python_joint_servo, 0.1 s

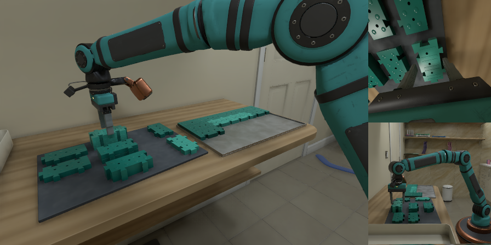R joints -26 27 73 0 79 115, 835 380 66, 0 0 -100, 100 2 0, 65. Camera 177 508 316, 77 -52 -36, -57 -82 -2
arm.servo_j([-0.456, 0.474, 1.277, -0.001, 1.387, 2.010])
arm.gripper.move(0.065)

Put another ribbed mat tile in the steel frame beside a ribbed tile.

arm.servo_j([-0.456, 0.475, 1.290, -0.001, 1.372, 2.010])
